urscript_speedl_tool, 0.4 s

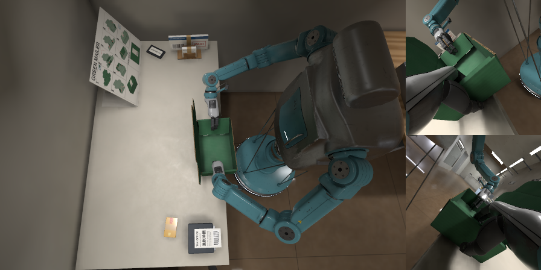R 88 1166 457, 2 94 -34, 5 -34 -94, 52, tips 15 13 124, 21 80 125, 4 80 125. L 105 1203 210, -1 100 -1, 15 -1 -99, 14, tips 14 -28 125, 20 -54 123, 5 -60 123. Base. Camera 1218, 3 95 32, 100 -3 0

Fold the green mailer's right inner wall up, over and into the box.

speedl(in_tool([-0.006, 0.020, 0.068, 0.40, 0.00, 0.02]), a=5) # right
rq_move(120) # right
set_thumb([0.000, 0.000, 0.000]) # right
set_index([0.000, 0.000, 0.000]) # right
set_middle([0.000, 0.000, 0.000]) # right
speedl(in_tool([0.000, 0.000, 0.000, 0.00, 0.00, 0.00]), a=5) # left
rq_move(255) # left
set_thumb([0.000, 0.000, 0.000]) # left
set_index([0.000, 0.000, 0.000]) # left
set_middle([0.000, 0.000, 0.000]) # left
set_base([0.000, 0.000, 0.000])
